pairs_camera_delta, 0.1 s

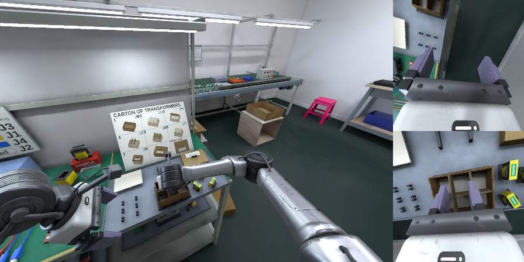R -124 231 601, -22 43 88, 91 -23 34, 40. L -217 212 325, 33 62 71, 49 53 -69, 94. Base. Camera 609, 0 -83 -55

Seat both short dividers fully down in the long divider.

R: position x=+3 y=+3 z=+5 | L: position x=+0 y=+0 z=+0
